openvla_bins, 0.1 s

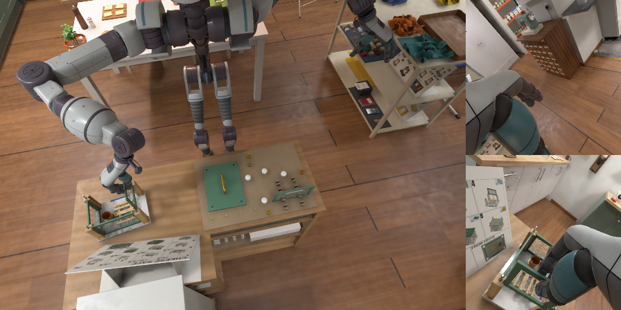R -434 132 1073, 9 52 85, -92 37 -13, 1, tips 21 48 153, 30 70 154, 6 69 152. L 603 -436 1171, 5 51 86, -96 -21 18, 119, tips 22 14 152, 30 -130 154, 6 -130 154. Base. Camera 1210, -4 -52 -86

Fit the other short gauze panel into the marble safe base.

128 133 136 128 128 128 0 128 128 128 128 128 128 128 128 128 128 128 128 128 128 128 255 128 128 128 128 128 128 128 128 128 128 128 128
